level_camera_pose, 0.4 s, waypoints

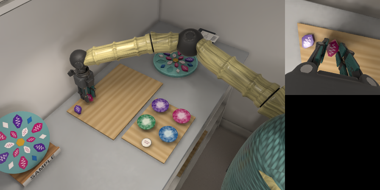R -275 971 889, 1 100 -1, 64 0 77, 33. Base. Camera 1823, 0 74 68, 100 0 0
R431743472501600499564500577033 B500500500

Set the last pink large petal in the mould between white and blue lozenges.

R432738473501600499561500579024
